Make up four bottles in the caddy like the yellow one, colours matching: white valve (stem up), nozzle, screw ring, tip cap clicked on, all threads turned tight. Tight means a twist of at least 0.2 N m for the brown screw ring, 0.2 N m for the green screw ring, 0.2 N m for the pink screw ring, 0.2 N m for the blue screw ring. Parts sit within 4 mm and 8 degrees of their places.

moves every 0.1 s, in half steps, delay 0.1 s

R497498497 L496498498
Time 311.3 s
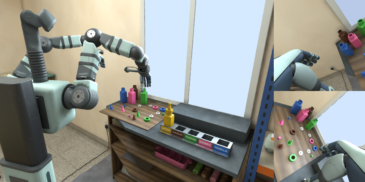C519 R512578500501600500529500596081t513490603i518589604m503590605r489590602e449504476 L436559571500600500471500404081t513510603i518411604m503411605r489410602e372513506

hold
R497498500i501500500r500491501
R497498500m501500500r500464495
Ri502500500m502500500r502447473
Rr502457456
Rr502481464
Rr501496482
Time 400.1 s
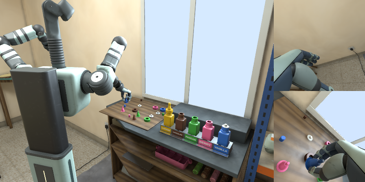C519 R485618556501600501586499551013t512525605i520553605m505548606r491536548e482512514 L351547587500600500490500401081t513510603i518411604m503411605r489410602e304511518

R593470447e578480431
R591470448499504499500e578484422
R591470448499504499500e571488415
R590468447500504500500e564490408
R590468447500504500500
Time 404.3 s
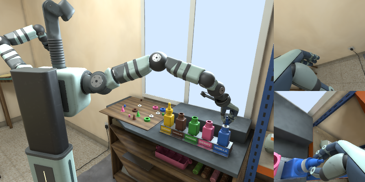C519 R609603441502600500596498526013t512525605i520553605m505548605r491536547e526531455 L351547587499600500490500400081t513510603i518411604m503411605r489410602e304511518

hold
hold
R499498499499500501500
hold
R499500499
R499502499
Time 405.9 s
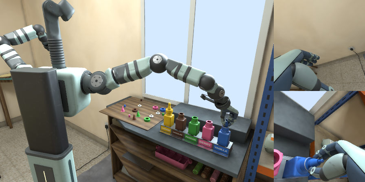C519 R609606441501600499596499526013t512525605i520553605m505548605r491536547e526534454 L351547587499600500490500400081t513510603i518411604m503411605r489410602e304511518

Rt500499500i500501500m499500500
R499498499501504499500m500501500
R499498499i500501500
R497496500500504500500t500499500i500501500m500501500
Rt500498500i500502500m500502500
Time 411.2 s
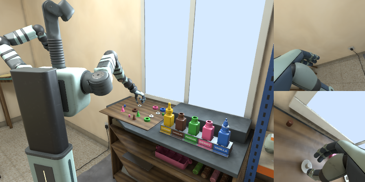C519 R505635585501600499596499528027t512520605i520559605m505559606r491534556e460536532 L351547587500600500490500400081t513510603i518411604m503411605r489410602e304511518

R500520497t500506500
R501516499t500505500i500495500m500494500
Rt500505500i500495500m500494500
Rt500505500i500495500m500494500
Rt500505500i500495500m500494500
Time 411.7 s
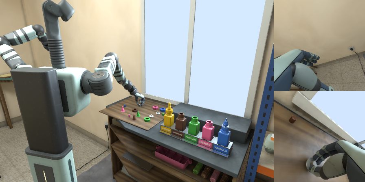C519 R505640585500600500596500528009t513529605i520551605m506549606r491534556e461539533 L351547587500600500490500400081t513510603i518411604m503411605r489410602e304511518

Rt500506500i500495500m500494500
Rt500502499i500498500m499498499
Rt500506498i499498499m499497498r500500499
Rr500500498
Rt501508498i499497499m500497499r500500497
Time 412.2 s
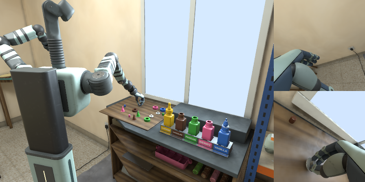C519 R505640585500600500596500528005t512530605i520549606m505546605r491534555e461539533 L351547587500600500490500400081t513510603i518411604m503411605r489410602e304511518

R503498494t501507498i499496499
R510492485
R522484474r500501498
R540472455
R552462438
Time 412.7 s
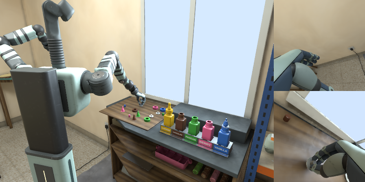C519 R509637581500600500596500528004t513531605i520549606m505546606r491534552e462537532 L351547587500600500490500400081t513510603i518411604m503411605r489410602e304511518

R559454429500502500500
R564452425
R567452425
R567452425
R565452423500502500500
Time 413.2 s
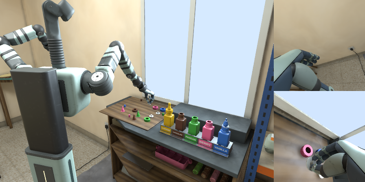C519 R527624560501600500596499527004t513531605i520549606m505546606r491535551e473519522 L351547587500600500490500400081t513510603i518411604m503411605r489410602e304511518

R565452423
R567452425
R565452423e533462453
R565454423500502500500e530466453
R565454423
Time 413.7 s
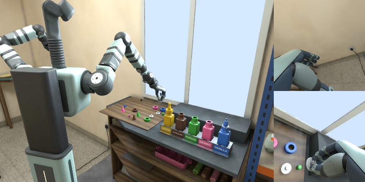C519 R545611540501600500597499526004t513531605i520549606m505546606r491535551e483507509 L351547587500600500490500401081t513510603i518411604m503411605r489410602e304511518

R564458419
R561464416
R559472410500502500500
R557478409
R555486406
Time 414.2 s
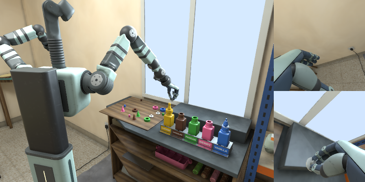C519 R561602517501600499597499524004t513531605i520549606m505546606r491535551e493501492 L351547587500600500490500401081t513510603i518411604m503411605r489410602e304511518

R553490404t500506499
R550494401500502500500
R548498401e531508460
R548500401e529516476
R548500401e532520484
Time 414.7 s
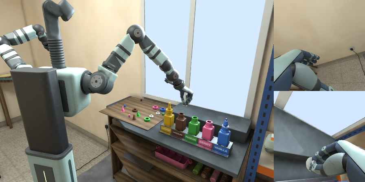C519 R575601491501600499597500523004t512530605i520549606m505546606r491535551e502502480 L351547587500600500490500400081t513510603i518411604m503411605r489410602e304511518

R548498404e535522476
R549498403501502499500e538528476
R546500400e538530465
R546500403500502500500e540534460
R540502417e537536469
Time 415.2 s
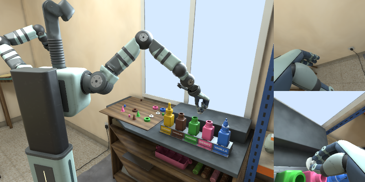C519 R587601467501600499598499522004t512530605i520549606m505546606r491535551e510508474 L351547587500600500490500401081t513510603i518411604m503411605r489410602e304511518

R529506435
R519510458
R511512474
R505508487
hold
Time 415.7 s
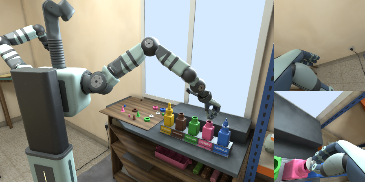C519 R594604454501600499598500522004t512530605i520549606m505546606r491535551e517516465 L351547587500600500490500400081t513510603i518411604m503411605r489410602e304511518

hold
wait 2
R496498498
R493496498
hold
hold
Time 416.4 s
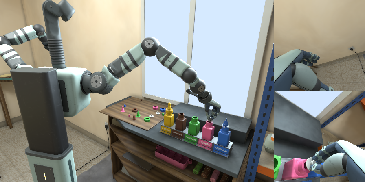C519 R594604454501600499598499522004t512530605i520549606m505546606r491535551e517516466 L351547587499600500490500401081t513510603i518411604m503411605r489410602e304511518

hold
R497502500
R496506498
R496510498
R499510499
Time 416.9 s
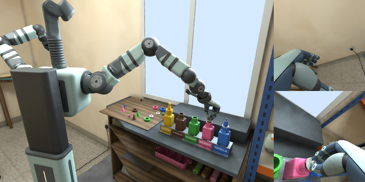C519 R593605454501600499598499522004t512530605i520549606m505546606r491535551e518516466 L351547587499600500490500400081t513510603i518411604m503411605r489410602e304511518

R499510499
R499508499
hold
hold
hold
R497498500500502500500t500503499i500498499m500499500
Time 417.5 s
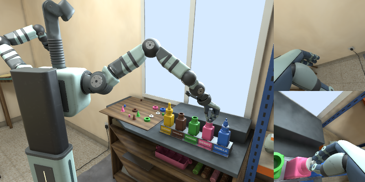C519 R593607454501600499598499522004t512530605i520549606m505546606r491535551e518517465 L351547587500600500490500400081t513510603i518411604m503411605r489410602e304511518

R497498500500504500500t500499500i500499500m500499500
R497498497500504500500i500501500m500501500
R497498497
R497498497500504500500t500499500i500502500m500502500
R497496500
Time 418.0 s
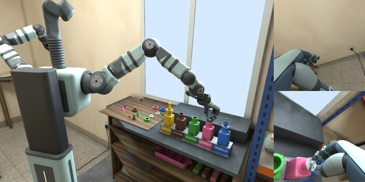C519 R593607454501600499598499519007t512529606i520550606m505547606r491535551e518517466 L351547587499600500490500400081t513510603i518411604m503411605r489410602e304511518

R496486501t500495500i500505500m500506500
R493476507500498500500t500493499i500507499m500508499r500499502
R479470528t500492499i500509499m500510499r500499503
R461472552500496500500t500491499i500510500m500511499r500499503
R448480573t501492500i500508500m500509500r500500503
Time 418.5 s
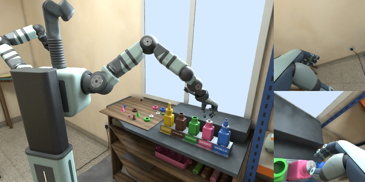C519 R589602460501600499598500520027t512520605i520561605m505559605r491534554e513511471 L351547587499600500490500400081t513510603i518411604m503411605r489410602e304511518

R442488584500496500500i500504500m500505500
R439494587i499500500
R439498587500498500500i500499500
R439498587500496500500
R440498585
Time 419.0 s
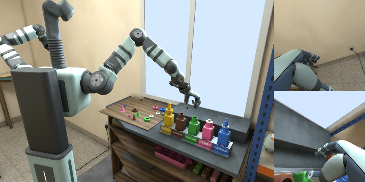C519 R573601484501600499597499523036t513515605i520564605m505563605r491534555e500504487 L351547587499600500490500400081t513510603i518411604m503411605r489410602e304511518

R440498585500498500500
R440498588500496500500
R439500587
R439500584500498500500
R437502583500496500500
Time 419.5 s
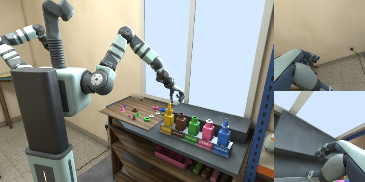C519 R557601508501600499597499525036t513515605i520564605m505563605r491534555e484503502 L351547587499600500490500400081t513510603i518411604m503411605r489410602e304511518

R432506579
R426512574501498501500
R424516571501498501500
R420522563500496500500
R417526558
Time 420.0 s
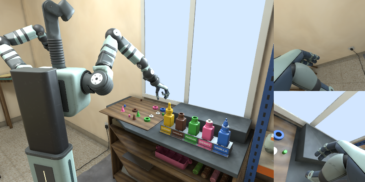C519 R537605528501600499596499529036t513515605i520564605m505563605r491534555e465505513 L351547587500600500490500400081t513510603i518411604m503411605r489410602e304511518

R415530552500496500500e453508514
R415534549e476496498
R415534546501498501500e486498497
R413534545501496501500e490504504
R412534546500496500500e497508508
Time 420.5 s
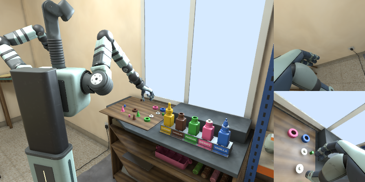C519 R513614542501600500595499532036t513515605i520564605m505563605r491534555e456506514 L351547587500600500490500400081t513510603i518411604m503411605r489410602e304511518

R412536546e502516514
R412536546500496500500e505522520
R413534548e506528524
R412536546501496501500e499536528
R413534545e496542531
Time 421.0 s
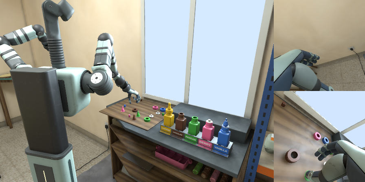C519 R489623555501600500594500535036t513515605i520564605m505563605r491534555e457512519 L351548587500600500490500400081t513510603i518411604m503411605r489410602e304511518

R421530541500496500500e499542531
R434526534e492540527
R451520526e492534521
R464514517501498501500e501526516
R483506508e505514509
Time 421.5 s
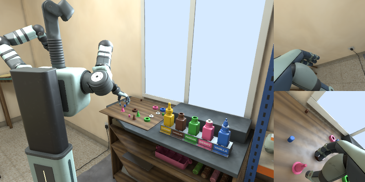C519 R472630564500600500593500536036t513515605i520564605m505563605r491534555e455521526 L351547587500600500490500400081t513510603i518411604m503411605r489410602e304511518

R497502500500498500500
hold
hold
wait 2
R503500497
R506500497
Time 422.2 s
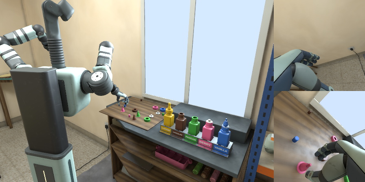C519 R472630565501600500593500537036t513515605i520564605m505563605r491534555e456522526 L351547587500600500490500400081t513510603i518411604m503411605r489410602e304511518

hold
hold
hold
R500518497t500504500i500497500m500497500
R500534497t500506500i500495500m500495500
R501540499t500506500
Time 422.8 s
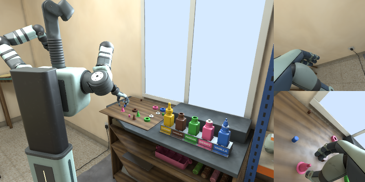C519 R472633564501600500593500537033t513516605i520562605m505562605r491534555e456525528 L351547587500600500490500400081t513510603i518411604m503411605r489410602e304511518

R501536499t500506499i500495500m500495500e509536516
R501528499t500505500i500495500m500495500e515532513
R500518497t500505500m500495500e514524509
R500508497i500495500m500495500e510514505
Rt500505500i500495500m500495500e504506502
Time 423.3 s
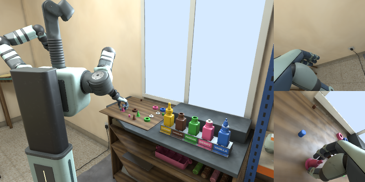C519 R472641564500600500593500537018t513524605i520555605m505554605r491534555e458532530 L351547587500600500490500400081t513510603i518411604m503411605r489410602e304511518

R501500499t500501500i500499500m500499500
Rt500506498i499499499m500499499r500500499
Rt501510497i499497499m500497498r500500497
hold
R503496497i499495499m500496499
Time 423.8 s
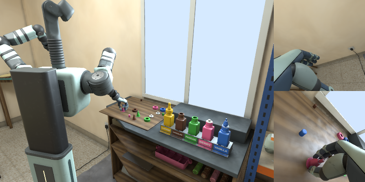C519 R472641565501600500593500537015t513526604i520554605m505553605r491534553e459532530 L351547587500600500490500400081t513510603i518411604m503411605r489410602e304511518

R506484495501502501500t500508498r500500498
R513470491501504501500r500500498
R536460475500504500500
R560456458500504500500r500500498
R577458448500504500500
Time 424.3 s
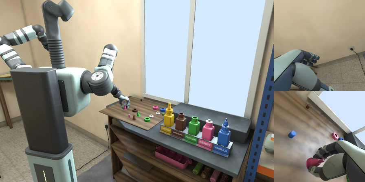C519 R480633560500600500594500535015t513526604i520554605m505553605r491534551e464524526 L350547587500600500490500400081t513510603i518411604m503411605r489410602e304511518

R586464442500504500500
R587468441500504500500r500501498
R589470443500506500500
R589470443500506500500
R589470440500504500500
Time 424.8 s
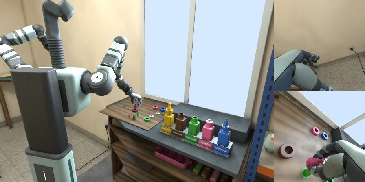C519 R503624545500600500595500530015t513526604i520554605m505553605r491535548e482513514 L351547587500600500490500400081t513510603i518411604m503411605r489410602e304511518

R587470441500504500500t501508498r500501499
R587470441500506500500
R587470441
R587470441500504500500
R587470441499504499500
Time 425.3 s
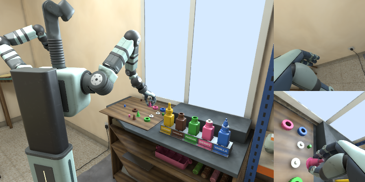C519 R524617531501600500596500527015t513526604i520554605m505553605r491536547e496507498 L351547587500600500490500401081t513510603i518411604m503411605r489410602e304511518

R589470443500506497500
R587470441e539496412
R587470441500504500500e530496418
R587470441500504500500e505488449
R586470442500506500500e484482482
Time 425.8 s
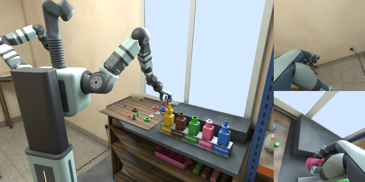C519 R551609514501600499598499522015t513526604i520554605m505553605r491536547e506504473 L351547587500600500490500401081t513510603i518411604m503411605r489410602e304511518

R584470441e479482501
R582470438500504500500e484488509
R579472429500506500500e491496514
R575478422e499504517
R567482416501504499500e508510517
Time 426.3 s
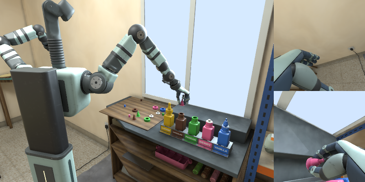C519 R573602496500600499599500517015t513526604i520554605m505553605r491536547e503501474 L351547587500600500490500400081t513510603i518411604m503411605r489410602e304511518

R559486410501504499500e514516515
R552492406500506500500e521522511
R546496403500506500500e528528504
R541498400e533526483
R536502401501504499500e535530476
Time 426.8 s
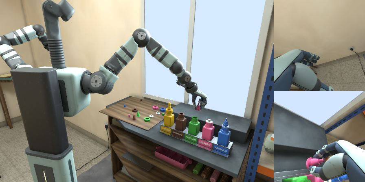C519 R587600471500600499599500513015t513526604i520554605m505553605r491536547e509507475 L351547587500600500490500401081t513510603i518411604m503411605r489410602e304511518

R530504415501506499500e532528473
R524506432
R516508455499504499500
R508512473499504499500
R503508486
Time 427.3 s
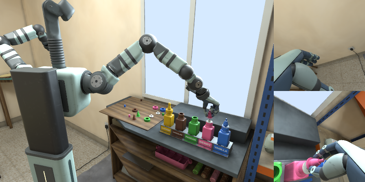C519 R593602455501600499600499509015t513526604i520554605m505553605r491536547e515513468 L351547587500600500490500401081t513510603i518411604m503411605r489410602e304511518

R499502496500502500500
hold
hold
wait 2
R496498498
Rm499495498
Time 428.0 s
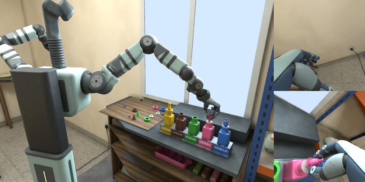C519 R593603454501600499600499508015t513526604i520554605m505553605r491536547e515513468 L351547587499600500490500401081t513510603i518411604m503411605r489410602e304511518

R496498498
hold
hold
R497500500
R496502498
R496508498
